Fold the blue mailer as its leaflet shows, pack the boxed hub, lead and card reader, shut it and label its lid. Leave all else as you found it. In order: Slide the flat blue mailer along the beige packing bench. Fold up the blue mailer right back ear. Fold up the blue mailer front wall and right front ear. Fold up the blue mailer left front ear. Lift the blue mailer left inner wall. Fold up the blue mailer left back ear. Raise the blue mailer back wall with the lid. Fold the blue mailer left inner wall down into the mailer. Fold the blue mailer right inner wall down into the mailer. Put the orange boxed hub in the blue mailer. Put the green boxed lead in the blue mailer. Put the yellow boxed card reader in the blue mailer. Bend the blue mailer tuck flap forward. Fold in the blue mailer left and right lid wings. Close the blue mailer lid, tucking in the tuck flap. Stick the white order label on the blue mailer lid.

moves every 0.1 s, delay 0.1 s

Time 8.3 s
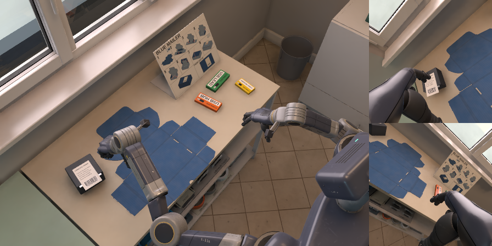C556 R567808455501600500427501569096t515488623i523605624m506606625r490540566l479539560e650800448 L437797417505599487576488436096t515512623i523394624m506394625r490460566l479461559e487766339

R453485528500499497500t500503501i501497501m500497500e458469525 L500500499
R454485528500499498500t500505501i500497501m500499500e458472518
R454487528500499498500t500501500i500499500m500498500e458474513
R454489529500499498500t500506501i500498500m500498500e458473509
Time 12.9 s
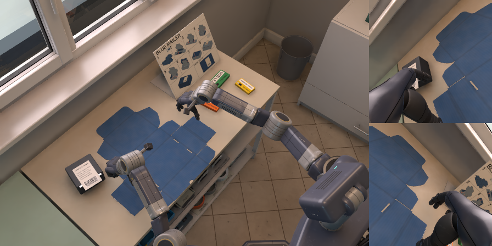C556 R503837494514599498424512564083t515498625i523596625m506596625r490540566l478540559e588801453 L437837417505599487576488436096t515512623i523394624m506394625r490460566l479461559e487806339

R502518499e498519499 L501518499e501519503
R501517499e497517498 L501517500e501517503
R501514499e497515498 L501514500e501515503
R501509499e496512498 L501509499e500512503
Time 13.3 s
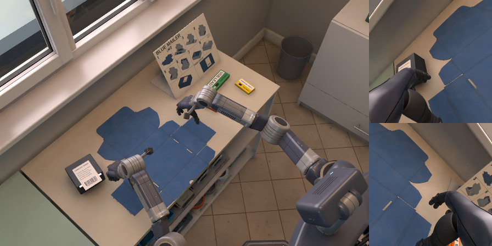C556 R503844494514599498424512564083t515498625i523596625m506596625r490540566l478540559e588808453 L437844417505599487576488436096t515512623i523394624m506394625r490460566l479461559e487812339

R501503499
hold
hold
hold
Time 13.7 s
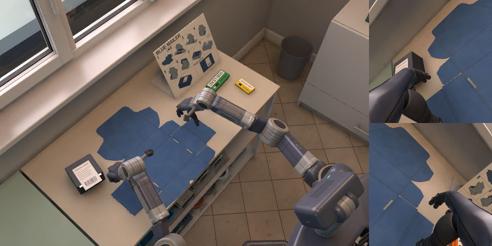C556 R503846494514599498424512564083t515498625i523596625m506596625r490540566l478540559e588811453 L437846417505599487576488436096t515512623i523394624m506394625r490460566l479461559e487815339

hold
R501513499500501500500 L500507499t500498501i500502501m500503500
R501525498 L500514499t500494502i500506502r500500499
R502527498 L499517499t500497501i500505501m500503500r499500500
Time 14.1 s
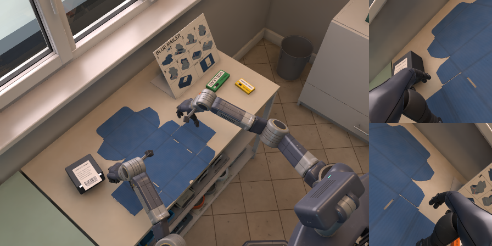C556 R503850493514599498424512564083t515498625i523596625m506596625r490540566l478540559e588812453 L437848416505599487576488436096t515511623i523395625m506395625r490460566l479461559e487816339

R501522499 L500517499t500493502m500502501r499500500
R501517499500501500500 L500516499t500480503i500507502m500509501r500500498l500499498
R501512499 L501516499t500496500i501504500m500504500r501500500l500499500
L501514499i500502499m500503499l500500501
